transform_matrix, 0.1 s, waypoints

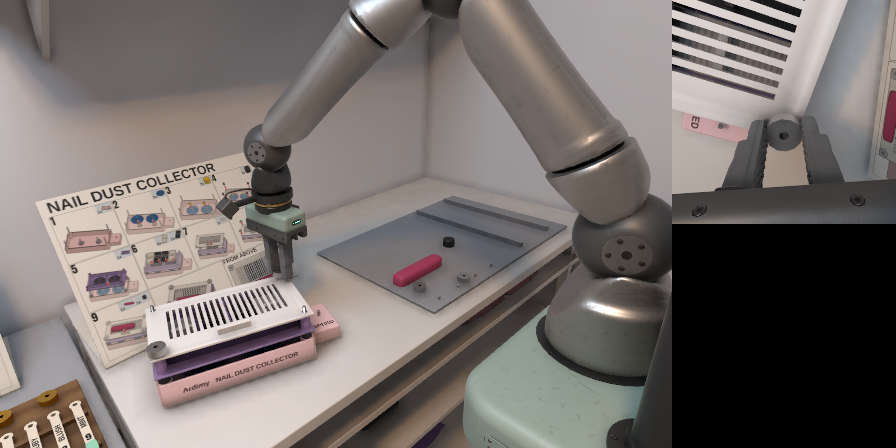R 504 215 110, 0 0 -100, 100 10 0, 26. Base. Camera -107 587 492, 71 -59 -39, -66 -75 -5
matrix: -0.097 0.995 0.002 0.504 0.995 0.097 0.005 0.215 0.005 0.003 -1.000 0.110; gripper: 0.026
base: 0.000 0.000 0.000

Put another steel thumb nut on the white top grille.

matrix: 0.375 0.927 0.004 0.504 0.927 -0.375 0.004 0.215 0.005 0.003 -1.000 0.111; gripper: 0.000
base: 0.000 0.001 0.000
